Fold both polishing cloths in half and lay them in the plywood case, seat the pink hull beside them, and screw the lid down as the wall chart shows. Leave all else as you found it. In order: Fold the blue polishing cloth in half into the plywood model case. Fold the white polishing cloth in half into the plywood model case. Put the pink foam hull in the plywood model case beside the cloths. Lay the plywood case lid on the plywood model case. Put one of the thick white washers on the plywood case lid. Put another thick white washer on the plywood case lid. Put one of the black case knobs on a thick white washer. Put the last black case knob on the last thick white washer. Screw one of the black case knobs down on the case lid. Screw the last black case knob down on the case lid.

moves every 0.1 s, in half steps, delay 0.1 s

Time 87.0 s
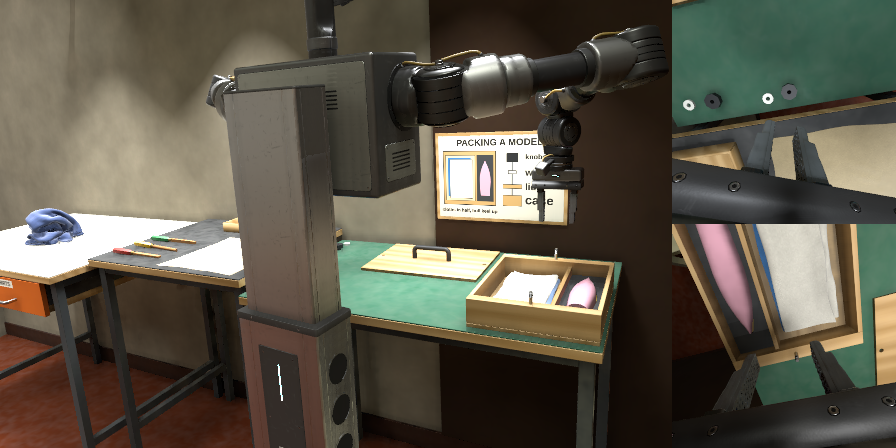C513 R630584585500600500414500551059e645491530 L469590684501600500421501439022e415492685

R506502494 L508496497
hold
hold
L497502502
hold
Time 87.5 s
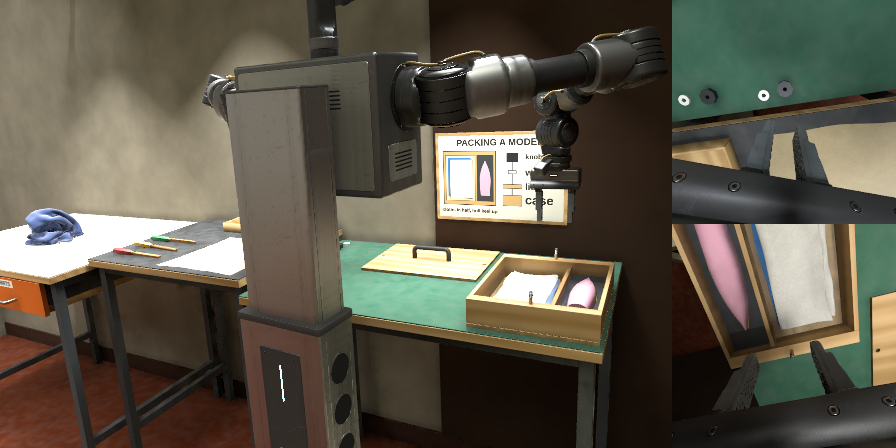C513 R630584585500600500414500550059e645491532 L468589683500600500421500438022e414492684

hold
hold
R487506521500516500485
R471512546500532500500
R454516569500546500500
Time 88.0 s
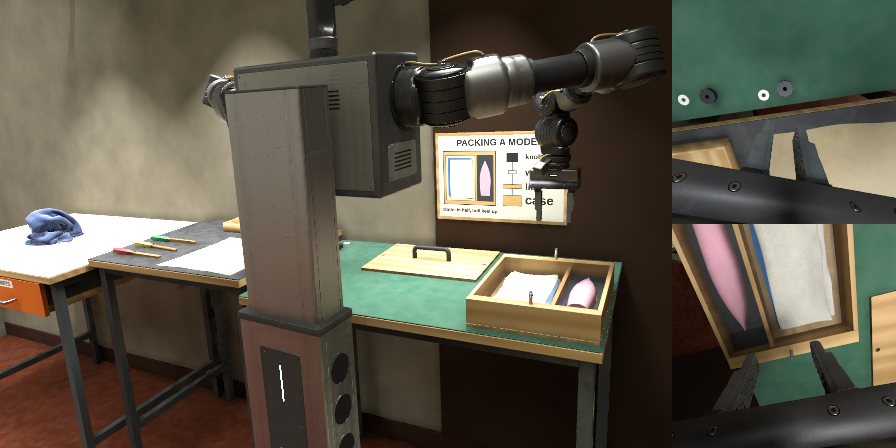C513 R629584586500600500415500553059e645492533 L468589683500600500421500438022e414492684

R449520579500556500500
R445522587500560500500
R443524588500562500500
R442522586500564500500e460520599
R442522586500564500500e457518594
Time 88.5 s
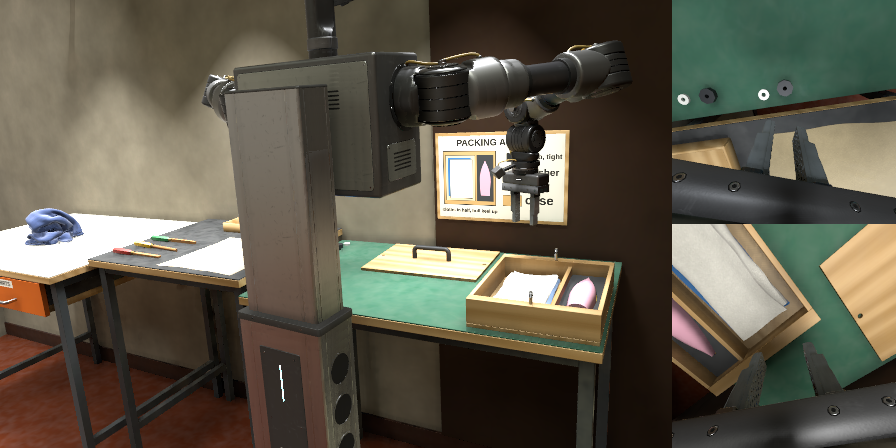C513 R617589606500600500449500586044e640496556 L468589684500600500421500438022e414492684

R442520589500564500500e448508595
R443522591502564499500e446510591
R443522591502564499500e441518588
R444524585500562500500e436532576
R446522584500560500500e433532576
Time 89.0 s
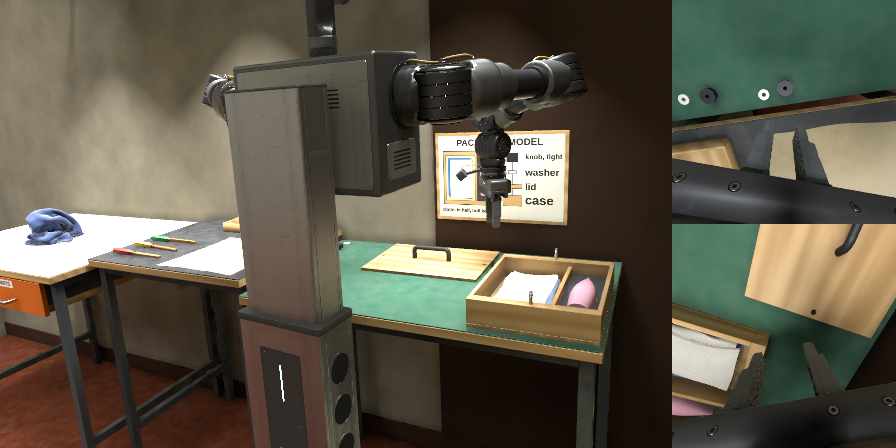C513 R602595629500600500502500600044e626500579 L468589684500600500421501438022e414492684

R448518580502558499500
R454516569502550499500
R467512551502538499500e450510540
R483508528501520502500
hold
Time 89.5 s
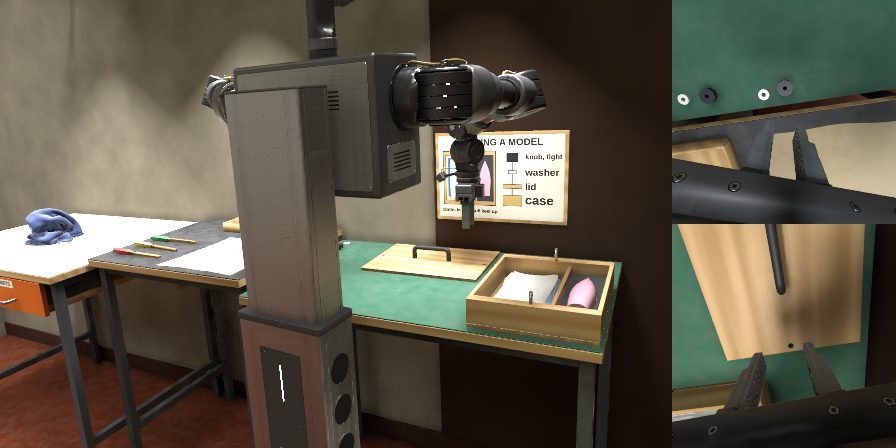C513 R590599647500600500546500589044e611507595 L468589684501600500421500438022e414492684

hold
hold
hold
R477508513
R454518525
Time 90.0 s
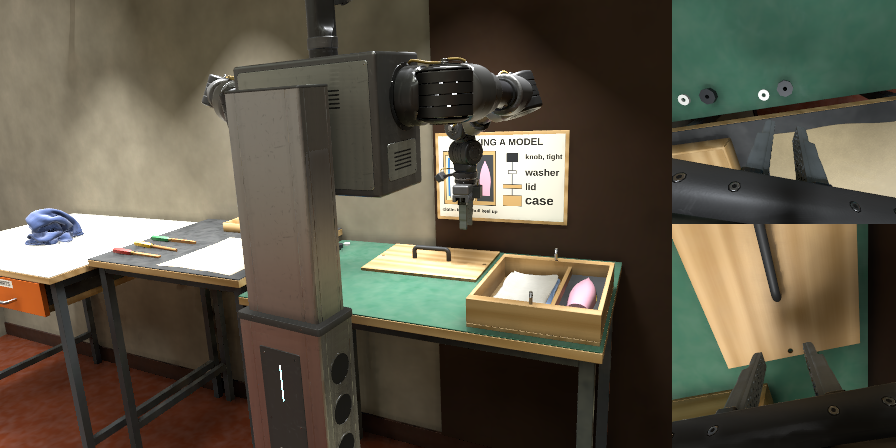C513 R590600648499600500549500587044e609507596 L468589683500600500421500438022e414492684

R432528538501500497500
R422532545
R422538545
R430542539500502500500
R449544529
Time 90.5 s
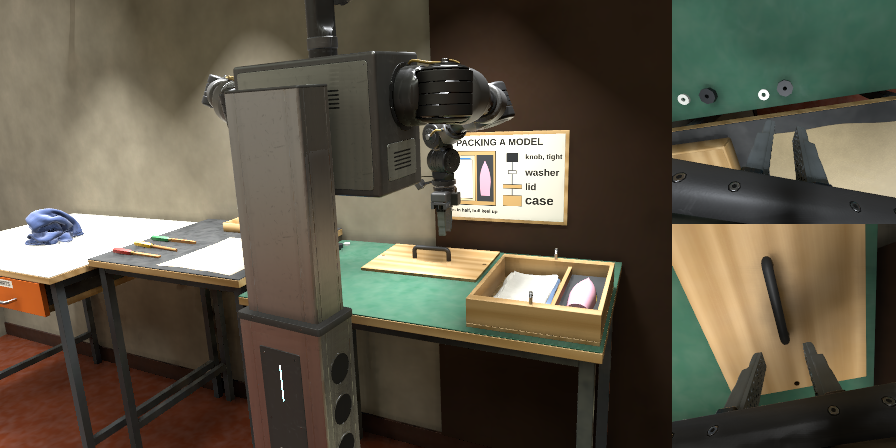C513 R574607657500600500549500587044e594513605 L468589684500600500421500438022e414492684

R467546519
R485548510
R492552506
R497552502
R497548499
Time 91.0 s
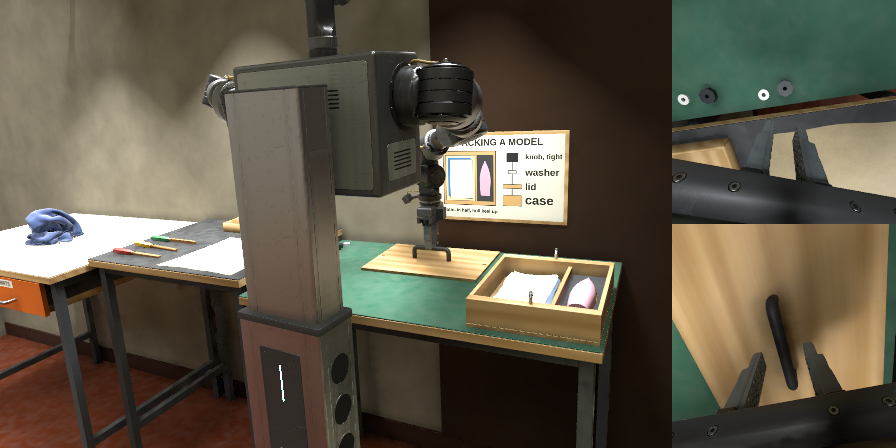C513 R566619662500600500549500587044e580522609 L468589684500600500421500438022e414492684

R500530500e493520497
hold
R500500500
hold
hold
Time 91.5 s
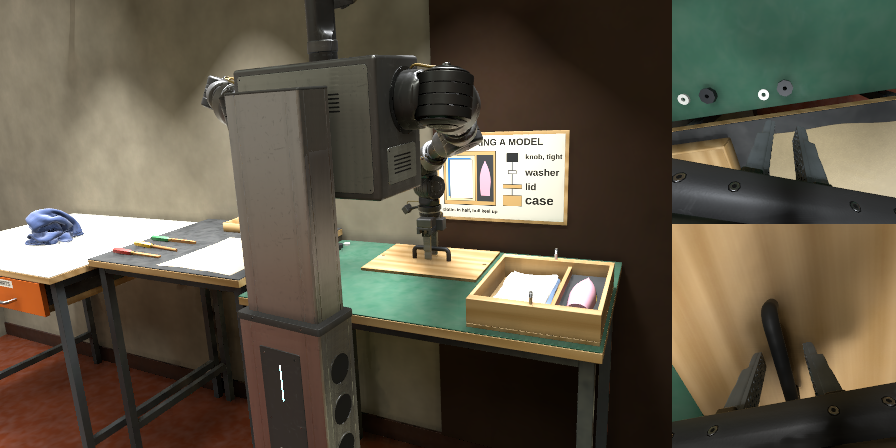C513 R566625662500600500549500587044e577527609 L468589684500600500421501438022e414493684

R500500500500500500460
R500500500500500500460
R500500500500500500460
R502500499500500500465
hold
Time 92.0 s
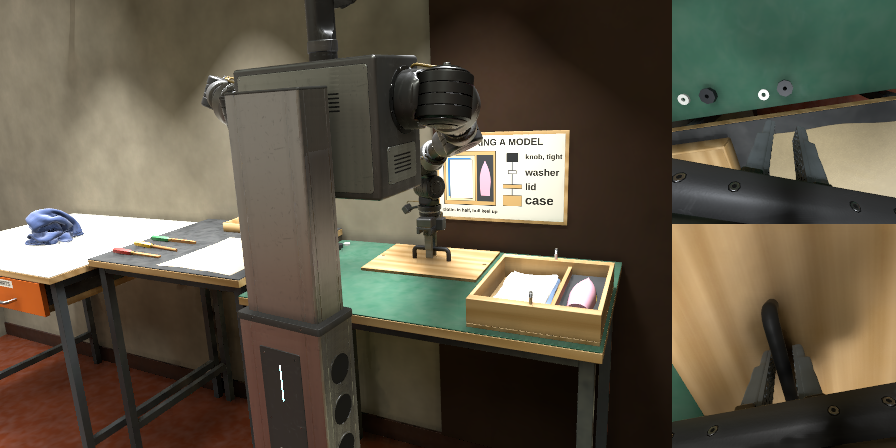C513 R566625662500600500549500587015e577527609 L468589684500600500421500438022e414493684

hold
R499484496500498500500
R497456488500496500500
R497422473500488500500
R497400456501474502500
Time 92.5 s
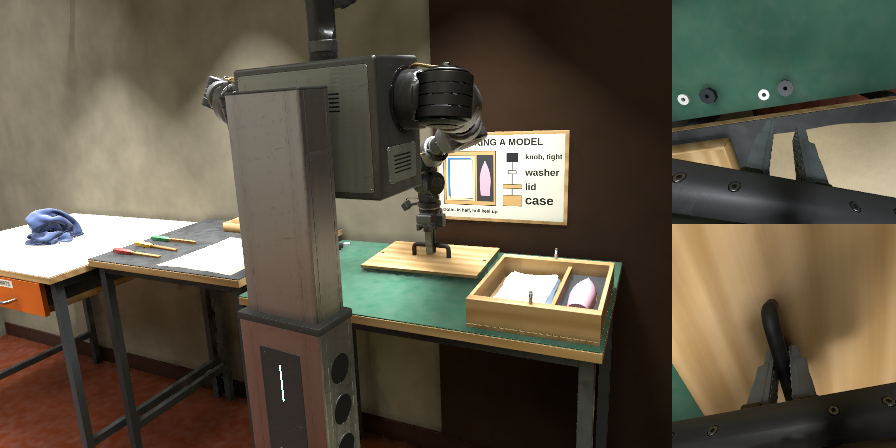C513 R565621660500600500548500588014e580524609 L468590684500600500421500438022e414493684

R507398438501464502500
R522408425500458500500
R539430414498456501500e592434454
R552450408498454501500
R563464403498454501500
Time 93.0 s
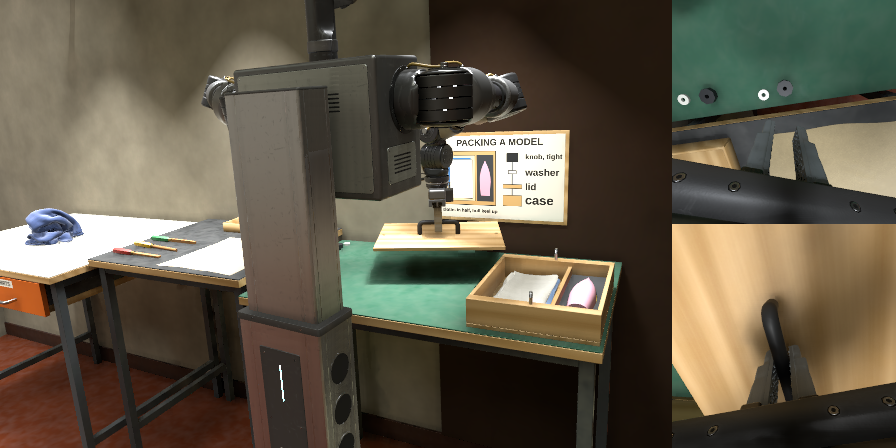C513 R570600644500600501516499599014e602507601 L468589684500600500421500438022e414493684

R571470405497452499500
R573474404497454499500
R566478401500454500500
R561484397500456500500e569474416
R554492394498458501500
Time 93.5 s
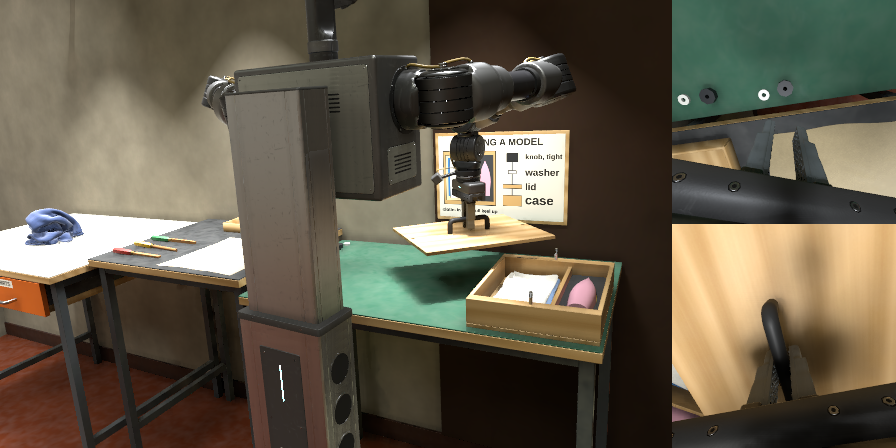C513 R587594620500600501475499597014e624499582 L468589684500600500421500438022e414493684

R553496392497460499500
R553498392499460498500
R554496394500458500500
R553496392498458501500
R552496394498460501500e540496382
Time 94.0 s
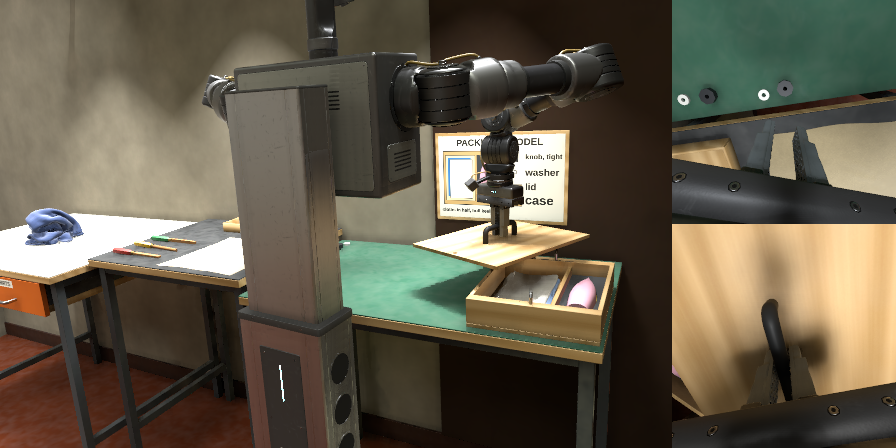C513 R601594593500600501441500581014e639497559 L468589684500600500421500438022e414492684

R553496392500460500500e531496376
R551498396500462500500e522502375
R549498400499462498500e517502374
R541508417499470498500e508510396
R526526445500480500500e502522434
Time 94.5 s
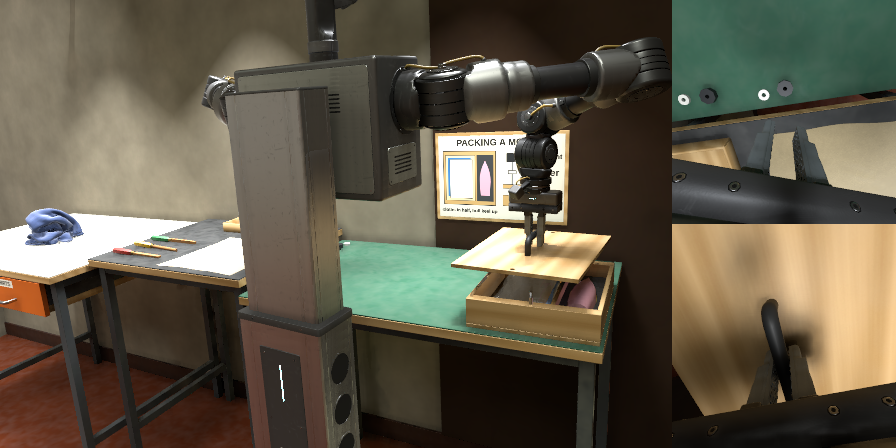C513 R614594568500600500417500555014e646497528 L468589683500600500421500438022e414493684

R513532472500490500500e501522468
Re500512493
R501500502
R498496501
hold
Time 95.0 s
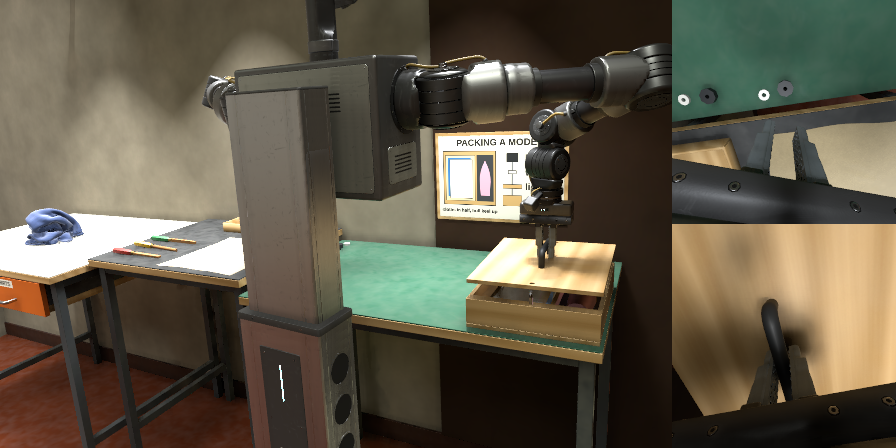C513 R616599563500600500413500549014e647501518 L468589684500600500421500438022e414493684

hold
hold
R498502501
R498508501
R498510501
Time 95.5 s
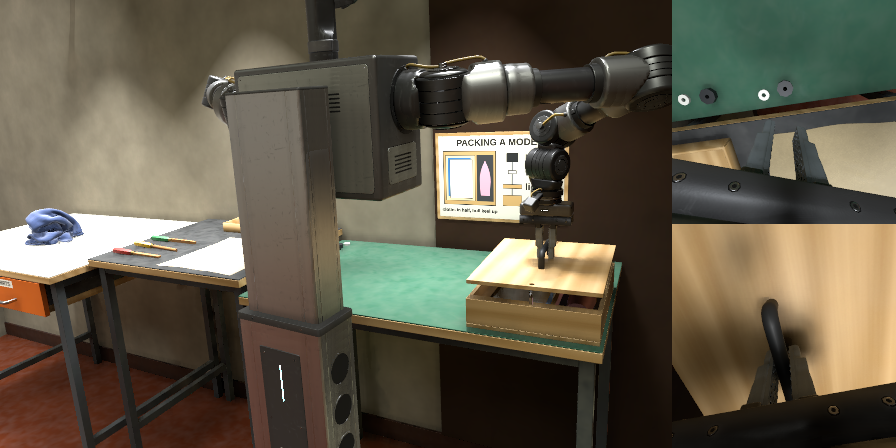C513 R616600562500600500413500550014e647501518 L468589684500600500421500438022e414493684

R500508500500502500500
R500508500
R497508499
hold
hold
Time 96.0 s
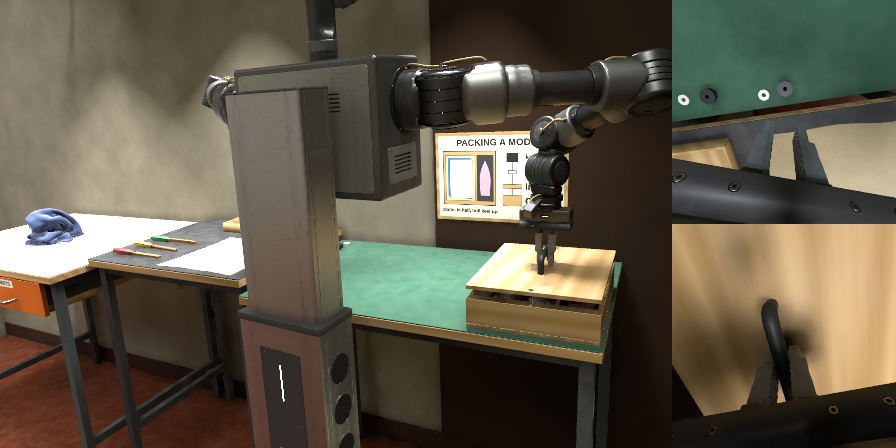C513 R616603562500600500414500550014e647503519 L468589683500600500421500438022e414493684

R500496500
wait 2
R500508500
R500518500
R499524498
R499522498
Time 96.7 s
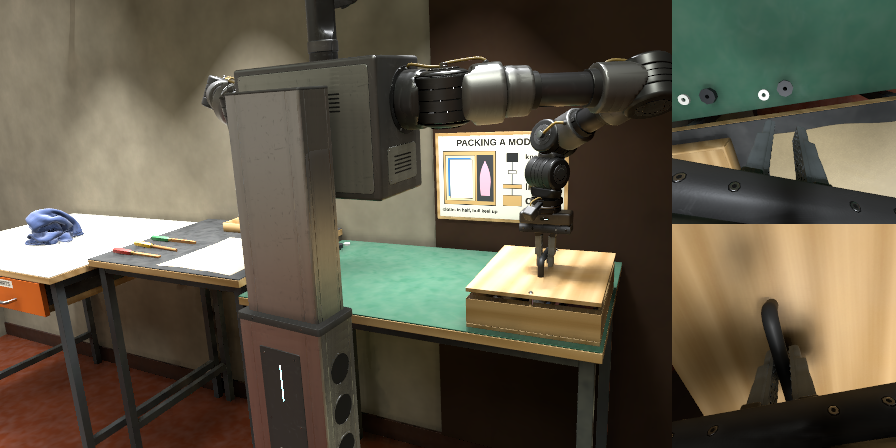C513 R616605563500600500414500550014e647505520 L468589683500600500421500438022e414493684

R497512499
R498502501
hold
R500498500
hold
